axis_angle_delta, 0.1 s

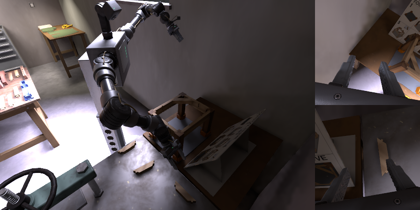R 483 -604 998, 47 -43 -77, -67 -74 0, 69. L 561 256 1405, 62 -29 -73, -42 -91 0, 45. Base. Camera 395 -1083 1801, -3 78 -63, 100 1 -4

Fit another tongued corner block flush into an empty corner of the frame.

right position: -0.6 -2.5 -5.2; rotation: 0.01 -0.19 -0.98 2.5
left position: 0.0 0.0 0.1
base: 0.0 0.0 0.0
